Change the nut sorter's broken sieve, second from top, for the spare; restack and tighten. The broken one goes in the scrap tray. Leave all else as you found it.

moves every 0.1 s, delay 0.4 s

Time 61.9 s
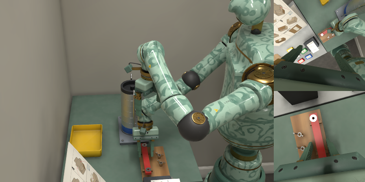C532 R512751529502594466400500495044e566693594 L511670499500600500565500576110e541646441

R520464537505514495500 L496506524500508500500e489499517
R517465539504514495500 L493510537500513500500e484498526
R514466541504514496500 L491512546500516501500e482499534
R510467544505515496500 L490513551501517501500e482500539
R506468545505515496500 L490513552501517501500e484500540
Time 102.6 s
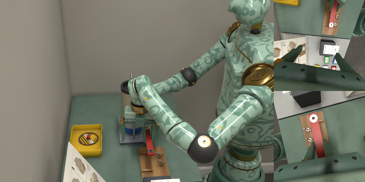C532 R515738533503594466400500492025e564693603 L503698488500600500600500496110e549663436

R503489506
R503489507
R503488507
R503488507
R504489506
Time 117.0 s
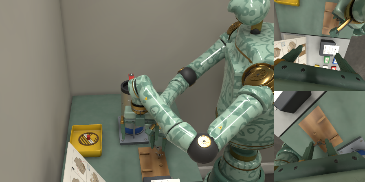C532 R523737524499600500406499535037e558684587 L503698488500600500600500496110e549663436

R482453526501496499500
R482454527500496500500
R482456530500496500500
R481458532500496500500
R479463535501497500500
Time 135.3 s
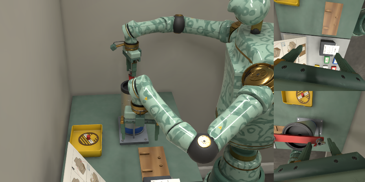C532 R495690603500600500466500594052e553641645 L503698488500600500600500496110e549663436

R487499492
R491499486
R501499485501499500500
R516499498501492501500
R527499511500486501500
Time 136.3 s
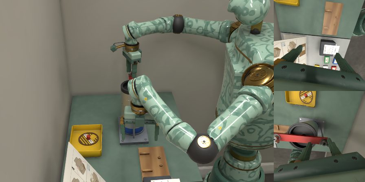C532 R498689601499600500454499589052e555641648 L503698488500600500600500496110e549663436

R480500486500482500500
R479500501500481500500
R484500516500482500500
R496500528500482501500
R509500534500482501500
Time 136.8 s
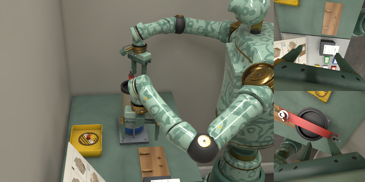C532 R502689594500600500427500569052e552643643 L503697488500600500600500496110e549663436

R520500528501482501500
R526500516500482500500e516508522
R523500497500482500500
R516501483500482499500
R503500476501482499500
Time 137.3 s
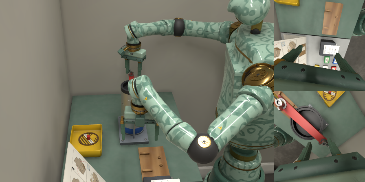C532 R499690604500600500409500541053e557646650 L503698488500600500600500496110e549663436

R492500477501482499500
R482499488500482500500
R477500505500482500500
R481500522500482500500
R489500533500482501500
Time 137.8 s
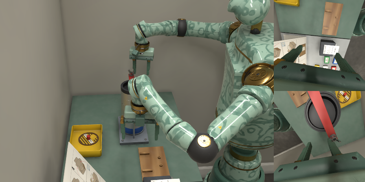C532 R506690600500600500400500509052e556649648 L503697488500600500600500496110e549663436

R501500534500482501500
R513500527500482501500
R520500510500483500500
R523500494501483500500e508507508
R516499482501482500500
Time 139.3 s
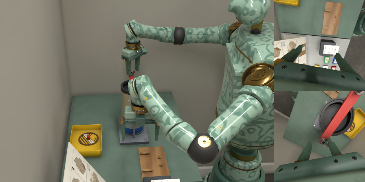C532 R494690608500600500439500421053e555656643 L503698488500600500600500496110e549663436

R517500483500482499500e502497505
R501500478500482500500
R484500479500482500500
R471499488500482499500e482497472
R465499499500482500500e484495473
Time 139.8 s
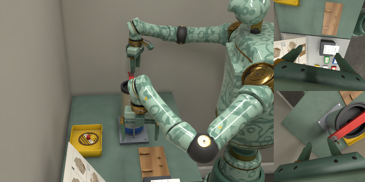C532 R502690613500600500468500405052e559657650 L503698489500600500600500496110e549663436

R471499512500482501500
R484500521500482501500
R502500523500482501500
R515500519500483501500
R523500508500483500500e514500524
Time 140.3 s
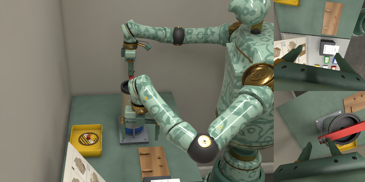C532 R491690607501600500501500400053e552656638 L503698488500600500600500496110e549663436

R523500496500482500500
R512500482500482500500
R501500474500483499500e492496490
R502500476500489499500e493493493
R507499484
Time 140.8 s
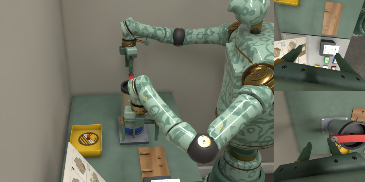C532 R493691615500600500530500405052e556658645 L503698488500600500600500496110e549663436

R502499490
R492500492500500500500
R491500494
hold
hold
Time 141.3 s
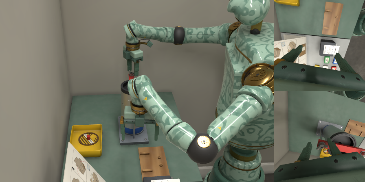C532 R498691605500600500551500414052e554656643 L503698488500600500600500496110e549663436

hold
hold
R500500500500499500500
R500500500500498500460
R500500500500499500460
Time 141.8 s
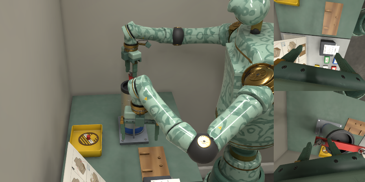C532 R495691603500600500552500414052e553656641 L503698488500600500600500496110e549663436

R500499500500500500460
R500499500500500500490
R500499500500503500490
R500499500500519500490
R500499500500537500500
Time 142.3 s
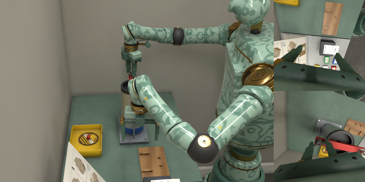C532 R495691603501600500553500415037e553656640 L503698488500600500600500496110e549663436

R500499500500546500500
R500499500500547500500
R500499500500547500500
R500499500500548501500
R500499500500548501500
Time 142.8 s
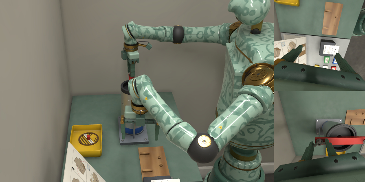C532 R495691603500600500511500401037e553653642 L503698488500600500600500496110e549663436

R500499500500547500500
R500499500499542500500
R500499500499538500500
R500499500500536500500e500494501
R500499500500534500515
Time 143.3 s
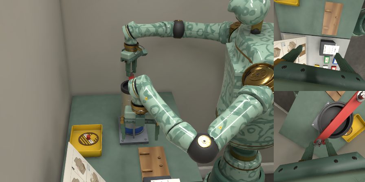C532 R495691603500600500431500427037e553646644 L503698488500600500600500496110e549663436

R500499500500522500500
hold
hold
hold
hold
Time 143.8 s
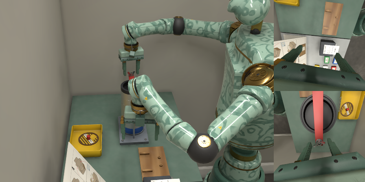C532 R495691603500600500402500478052e553643645 L503698488500600500600500496110e549663436

R501489500
R501479499500499501500
R501473493500493501500
R502475486500487500500
R503480478500484499500
R503486472500482500500
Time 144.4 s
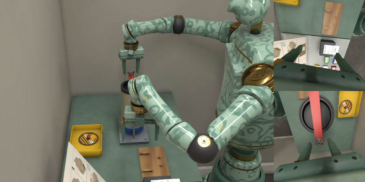C532 R495687603500600500402500479052e553640645 L503698488500600500600500496110e549663436

R503493469500481500500
R504498468500481500500
R504502467500482500500
R504505467500482500500
R504508468500482500500
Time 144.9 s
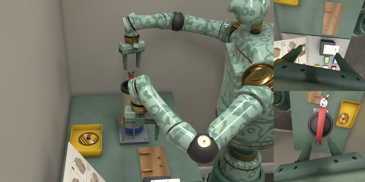C532 R495678591500600500413500451052e549636638 L503698488500600500600500496110e549663436

R504509468500482500500
R504509469500482500500
R504509470500483500500
R503507476500486501500
R502505483500490501500
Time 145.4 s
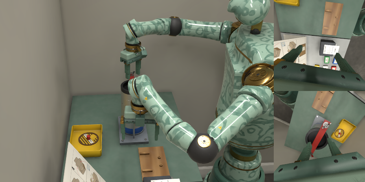C532 R497680576500600500431500428052e546638629 L503698488500600500600500496110e549663436

R502502492499495500500
hold
hold
hold
R500507500
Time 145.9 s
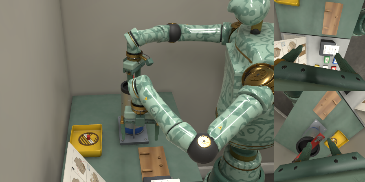C532 R498684563500600500452500413052e543642618 L503698488500600500600500496110e549663436

R500513500
R500516501
R500514501
R501508500
hold
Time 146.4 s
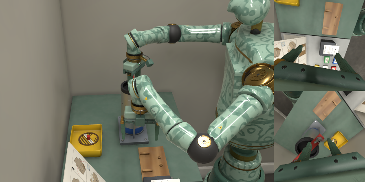C532 R498686563500600500452500412052e543643618 L503698488500600500600500496110e549663436

hold
R500499500500500500460
R500499500500500500460
R500499500500500500461
hold
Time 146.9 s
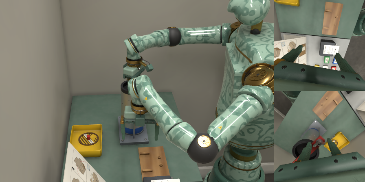C532 R498691563500600499452500412052e543647618 L503698488500600500600500496110e549663436

R500499500500503500500e500503498
R500499500500520500500
R500499500500537500500
R500499500500546500500
R500499500500548500500
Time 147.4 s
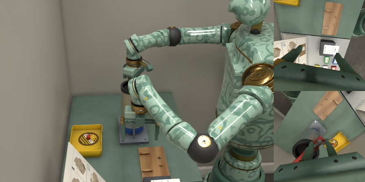C532 R498691563500600500451500413037e543647618 L503698488500600500600500496110e549663436

R500499500500549500500
R500499500500549500500
R500499500500548500500
R500499500500547500500
R500499500500543500500
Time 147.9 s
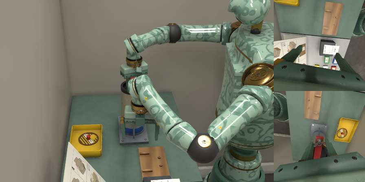C532 R498691563500600500403500474037e543642619 L503698488500600500600500496110e549663436

R500499500500539500500
R500499500500537500500
R500499500500534500515
R500499500500522500500
hold
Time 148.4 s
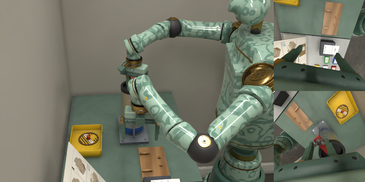C532 R498691563500600500414500552037e543635620 L503698488500600500600500496110e549663436

hold
hold
hold
R501489500
R501477500500500500527
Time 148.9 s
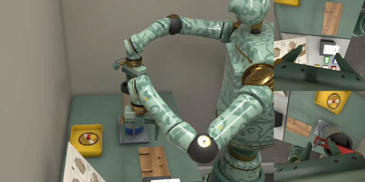C532 R498691563500600500435500576052e543633619 L503698488500600500600500496110e549663436

R502467501
R504461502
R507457505
R509456506
R508464506
R506474504
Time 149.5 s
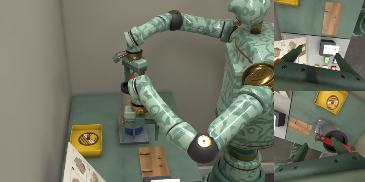C532 R498678564500600500435500576079e544625619 L503698488500600500600500496110e549663436

R503487502
R501495501
hold
hold
hold
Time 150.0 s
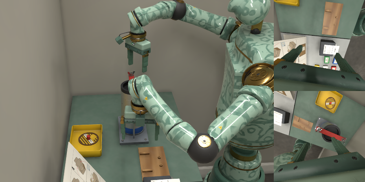C532 R502662566500600500435500576079e547616621 L503698488500600500600500496110e549663436

hold
hold
hold
hold
hold
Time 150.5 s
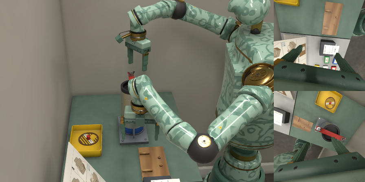C532 R502662566500600500435500576079e547615621 L503698488500600500600500496110e549663436

hold
hold
hold
hold
hold
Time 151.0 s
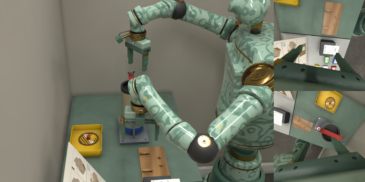C532 R502662566500600500435500576079e547615621 L503698488500600500600500496110e549663436

done
